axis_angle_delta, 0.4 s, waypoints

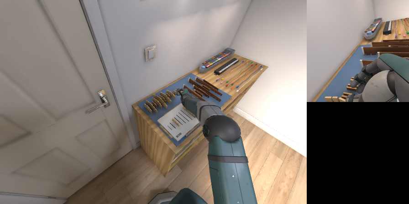R 549 649 911, -6 81 -59, 100 4 -3, 14, tips 15 32 124, 22 61 126, 4 61 125. Base. Head 52 49. Camera -11 235 1562, 41 52 -75, 78 -62 0

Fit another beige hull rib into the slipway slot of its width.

position: 0.0 3.5 -3.4; rotation: 0.55 0.33 0.77 1.2; gripper: 1.4; thumb: 0.0 0.0 0.0; index: 0.0 0.0 0.0; middle: 0.0 0.0 0.0
base: 0.0 0.0 0.0
